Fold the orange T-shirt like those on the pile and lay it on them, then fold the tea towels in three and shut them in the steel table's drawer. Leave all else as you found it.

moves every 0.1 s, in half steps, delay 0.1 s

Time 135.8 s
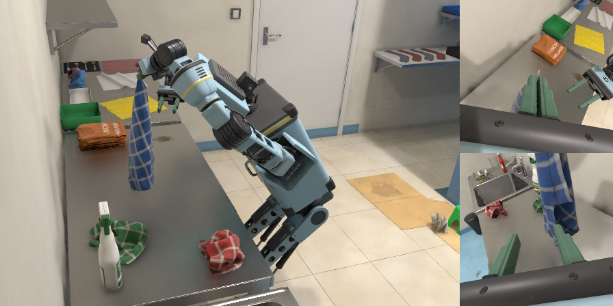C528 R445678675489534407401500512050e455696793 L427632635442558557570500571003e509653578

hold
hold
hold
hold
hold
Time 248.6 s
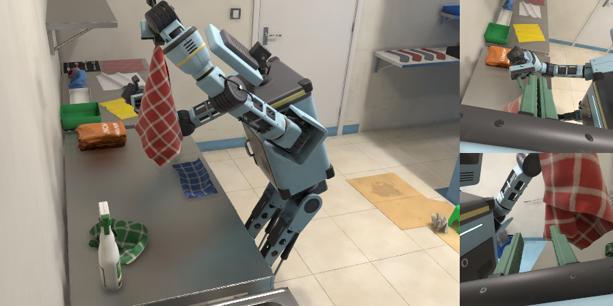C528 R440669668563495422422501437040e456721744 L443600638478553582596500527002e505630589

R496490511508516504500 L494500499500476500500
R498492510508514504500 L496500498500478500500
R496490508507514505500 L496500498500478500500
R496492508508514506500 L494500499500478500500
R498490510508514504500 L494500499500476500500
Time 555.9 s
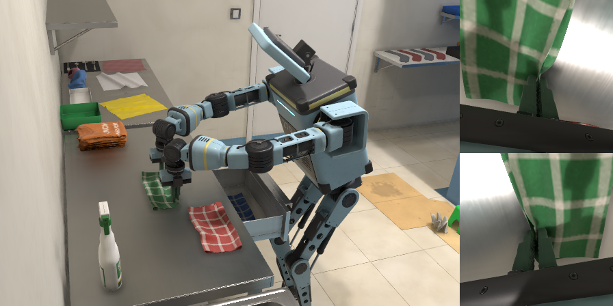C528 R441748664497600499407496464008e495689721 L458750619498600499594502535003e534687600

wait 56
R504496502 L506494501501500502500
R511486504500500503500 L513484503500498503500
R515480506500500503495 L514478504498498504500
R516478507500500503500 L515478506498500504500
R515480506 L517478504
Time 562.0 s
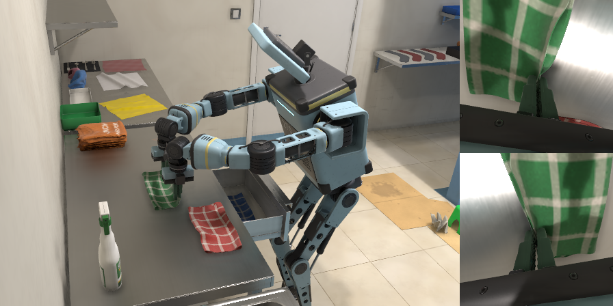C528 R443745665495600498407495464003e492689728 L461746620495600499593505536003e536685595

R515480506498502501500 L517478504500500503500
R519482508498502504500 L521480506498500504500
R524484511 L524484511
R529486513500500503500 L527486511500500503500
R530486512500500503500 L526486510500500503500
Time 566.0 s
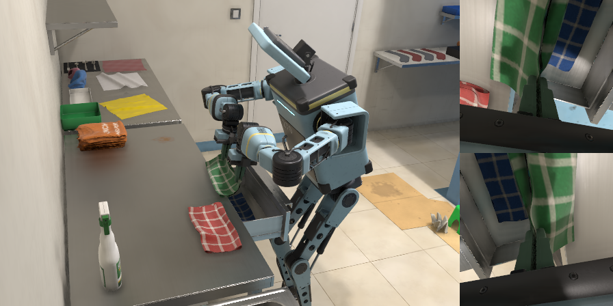C528 R504739688485599495406484470003e489696762 L519741642485599495594515530003e554684573

R504534502498500504500 L504534502498500504500
R504536502498500504500 L506534501498500504500
R506534501499500506500 L506534501499500506500
R507534502499500506500 L504534502499500506500
R504534502498500504500 L504536502498500504500
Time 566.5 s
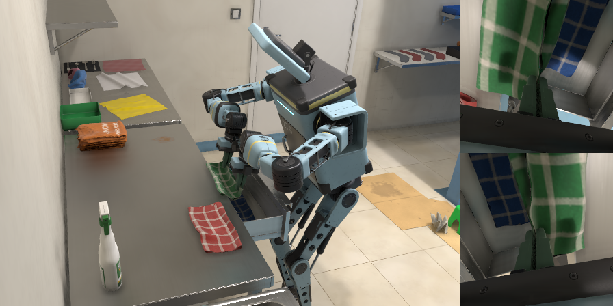C528 R505749688481598494407480470003e490702763 L520750642481598494593519530003e555690573

R501534502497500505500 L501534502498500507500
R497534500496500508500e503510503 L497534500496500508500
R494534499498500510500 L495534497498500510500e501512502
R493532498498500510500 L495534497498500510500e501514502
R496532498498500510500 L495532497498500510500
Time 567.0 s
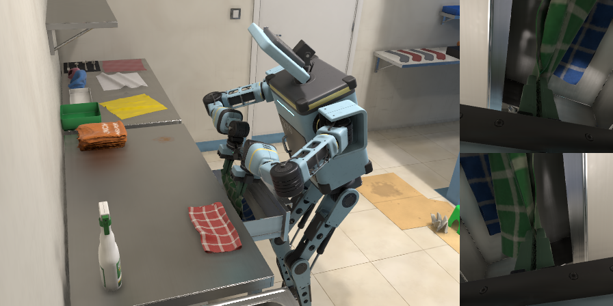C528 R505758688474596491408473471003e492705764 L519760642474596492592527529003e555694574

R497532500496500508500 L496532498496500508500
R497520500 L497518500
hold
hold
hold
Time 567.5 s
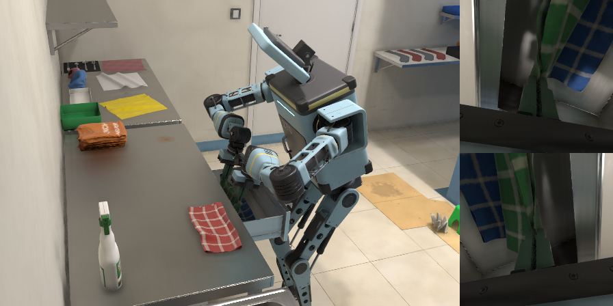C528 R504763688471595490409469471003e493708765 L519764642471595491591530529003e555697575

R500500500501500502500
hold
hold
hold
hold
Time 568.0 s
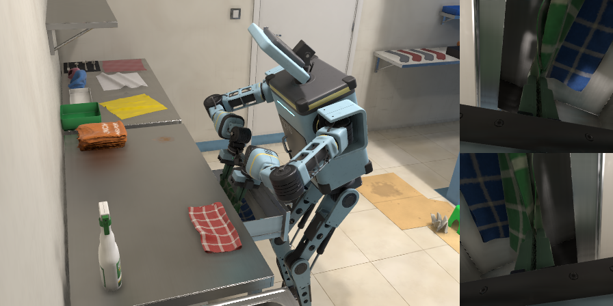C528 R504763688471595490409469471003e492708764 L519764642471595491591530529003e555697575

hold
hold
hold
hold
hold
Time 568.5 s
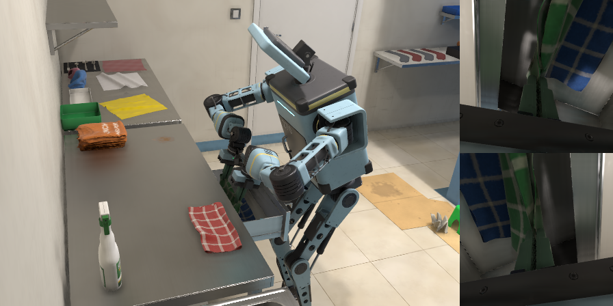C528 R504763688471595490409469471003e492708764 L519764642471595491591530529003e555697575

hold
hold
hold
R496494498498500504500 L496496498499500506500
R493490498498500510500 L493490498498500510500
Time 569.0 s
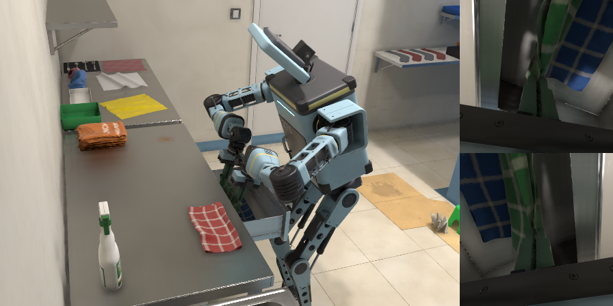C528 R504762688470595490410468471003e492708764 L518764642470595490590532529003e555697574

R493488498496500511500 L493488498496500511500
R493488498496500511500 L493488498496500511500
R492488499499500511500 L493488498496500511500
R493488498499500511500 L495488497496500511500
R492492496498500510500 L495492497498500510500
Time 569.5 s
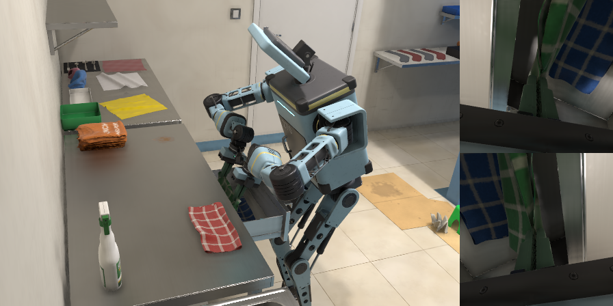C528 R502759687460591488414458472003e492707763 L517760641460591487587542527003e555697574

R492498496496500508500 L492498496498500510500
R493500498496500508500 L492502496496500508500
R493502498496500508500 L493502498498500507500
R492502499498502507500 L492500496498500507500
R492500499499502508500 L492500496496500508500
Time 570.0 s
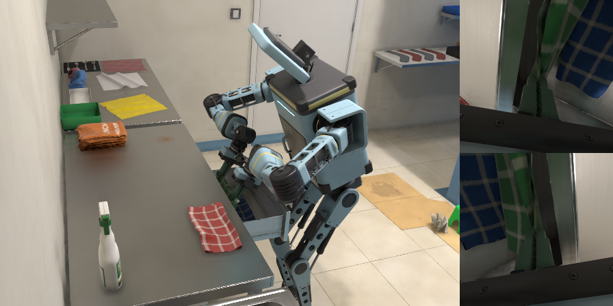C528 R500759687454587485417451473003e492707763 L514760641454588486583548526003e555698574

R492500496498500510500 L492502496498498510500
R492500496496500508500 L493502498499498508500
R496502498498500504500 L496500498498500504500
hold
hold
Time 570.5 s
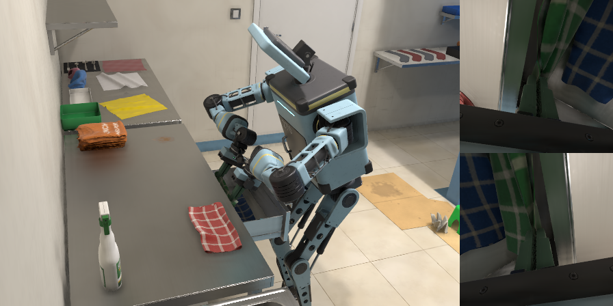C528 R498759686449585484419447474003e492708763 L513761640449585484581553526003e555699575

hold
hold
hold
hold
hold
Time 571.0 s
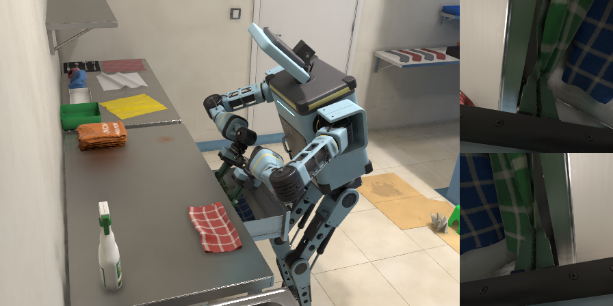C528 R498759686449585484419447474003e492708763 L513761640449585484581553526003e555699575

R503508503 L501508502
R505516503502500499500 L505516503502500499500
R505518503500500497500 L507520502
R507518502502498496500 L507520502500500497500
R512516505504498492500 L514516504501500492500
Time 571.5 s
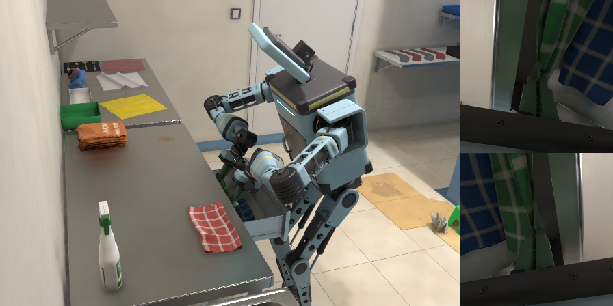C528 R499763687451586485418449473003e493710763 L514764641451586485581552526003e556701575

R521512506504500489500 L521510506503500487500
R525508508504500486500 L525508508504500486500
R525508508504500486500 L525510508506500485500e500496500
R523508509506500485500 L525510508506500485500
R525510508506500485500 L524510507506500485500
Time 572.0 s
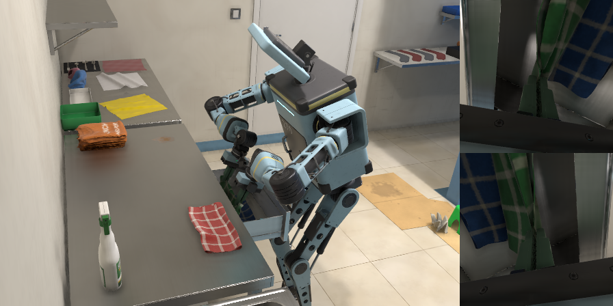C528 R506766689462592488413460471003e494711764 L520767643462592488587540528003e556701575

R524514507504500483500 L524514507504500483500
R524516507504500483500 L522516508504500483500
R522518508506500485500 L522518508504500483500
R522520508506500485500e501502502 L522518508504500483500
R522518508504500483500 L521518506506500485500
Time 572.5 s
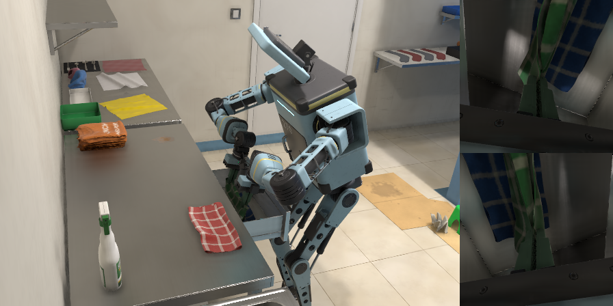C528 R512770691476597493408475470003e495713765 L527771645476597492592525530003e557702576

R522518508506500482500 L522518505506500485500
R521522506506500482500 L521522506506500482500
R517522504506500482500 L518524506506500479500
R515522506508500481500 L517524504506500479500
R516524507508500481500 L517522504506500482500
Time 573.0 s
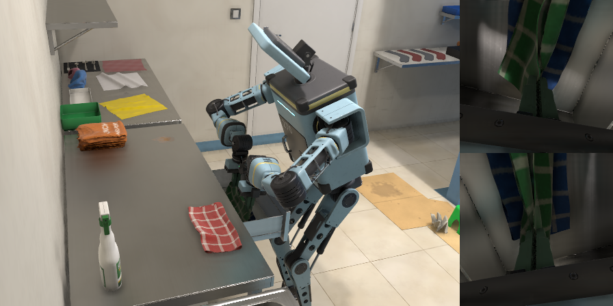C528 R517776692493600498405492469003e496715765 L532777646493600498595507531003e558705576

R518524506505500481500 L517522504506500482500
R517522504505500481500 L515522506506500482500
R514522504506500485500 L514522504504500483500
R511518504504500489500 L511520504504500489500
R510518502504500492500 L510518502504500492500
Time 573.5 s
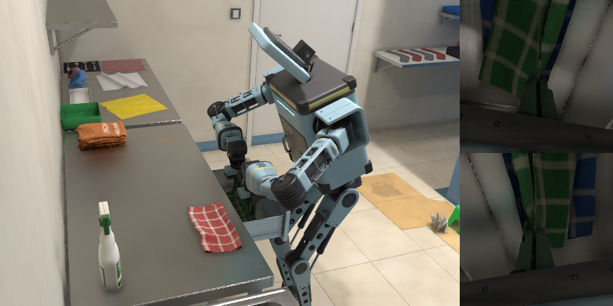C528 R521782694508600503405508469003e498718765 L536783648508600503595492531003e558708577

R510518502504500492500 L510518502502500490500
R511518504502500490500 L510518502502500490500
R508518504502500490500 L508518504502500490500
R505516503502500493500 L507516502502500493500e497502505
R507516502502500496500 L506514501502500496500
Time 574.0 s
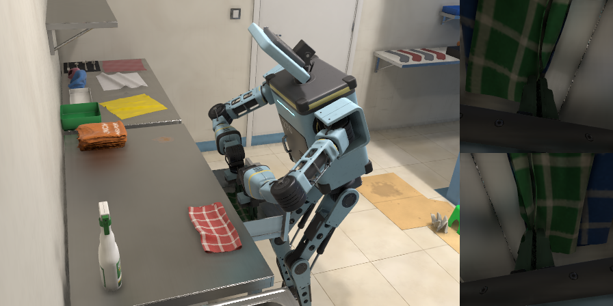C528 R523787694515599505406516469003e499721765 L538788648516599505594484530003e558710578

R504516502502500496500 L504514499502500496500
R504514502502500496500 L504514502502500496500
L501508502500500497500
hold
hold
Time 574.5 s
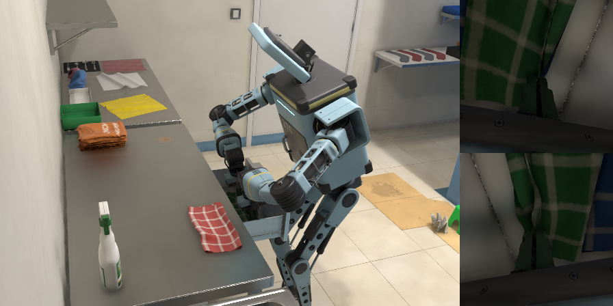C528 R524789695518598506407519469003e500722765 L539791649518598506593481530003e558711579

R496488498500500503500 L497488500498500504500
R492474496498500507500 L493476498498500510500
R489468496496502508500 L489470496496500511500
R490468498496502508500 L492468496496500511500
R492468496498500507500 L492468496496500511500
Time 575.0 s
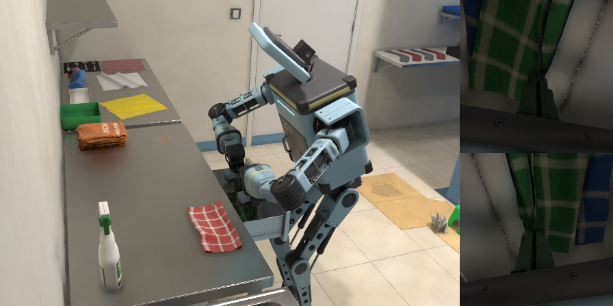C528 R522783694512599504405513470003e498719766 L537785648510599504595489530003e558708577

R491468495499500508500 L489470496496500511500
R485464494498500510500 L485468494496500514500
R479462494498500510500 L482466494494500515500
R478460492498500510500e485472497 L479466494493500516500
R479462494498500510500 L478466495494500515500
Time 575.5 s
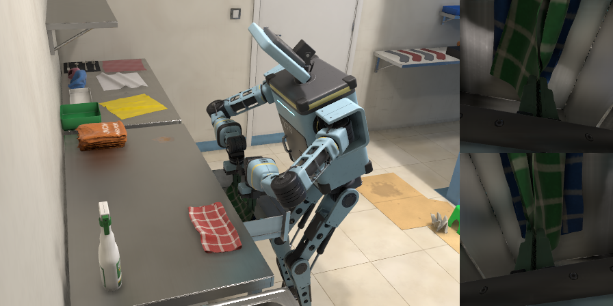C528 R518773692503600501405504470003e495714765 L533776647497600499595503531003e557704576

R479460494496500511500 L476466493496500517500
R478460492496500511500 L477466491494500518500
R471462490496500514500 L474466490492500519500
R464464488494500518500 L466466489494500521500
R461466488492500522500 L461466488492500522500e492476496
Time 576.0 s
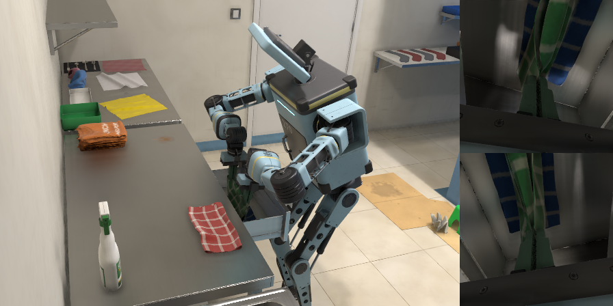C528 R511763690491600497405490470003e493708764 L526766644480598494593521530003e556699575

R463466489493500524500 L463468486492500522500
R470476491494500521500 L470476491494500518500
R474486490494500518500 L476486493496500517500
R478494492494500515500 L482492494496500514500
R479492494496500514500 L482494494496500514500
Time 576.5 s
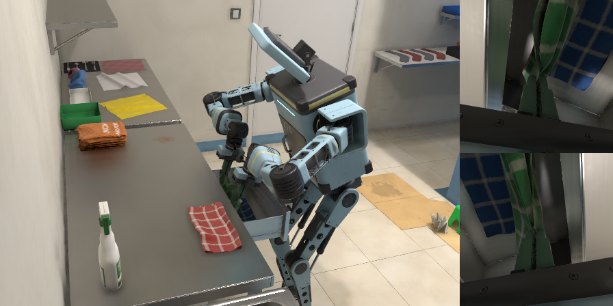C528 R503757687473596491408472471003e491704764 L518761642464593489588537528003e555696575

R479492494496500514500 L482492494496500514500
R479492494496500514500 L483492496495500512500
R486496496498500510500 L489496496496500508500
hold
R500500500 L500500500
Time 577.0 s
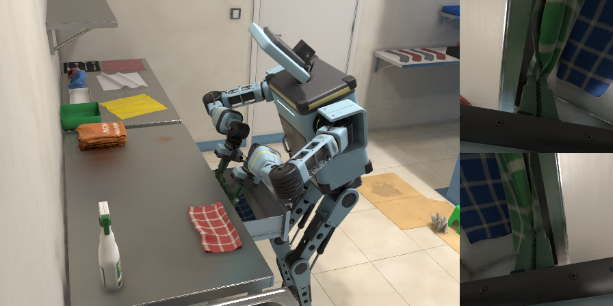C528 R499756686465593489412463472003e491704763 L514759641457589486585546527003e555696575

hold
hold
hold
hold
hold
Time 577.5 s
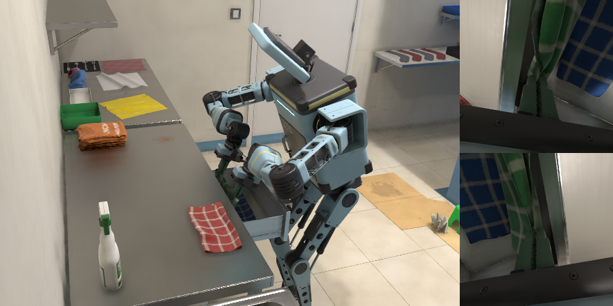C528 R499756686465593489411463472003e491704763 L514759641457589486585546527003e555696575

R500506500499500498500 L500508500502500499500
R502512499500500497500 L501516502
R502514499500500497500 L503520500502500499500
R504512502501500494500 L504520502502500496500
R519514508506500482500 L514518504502500490500
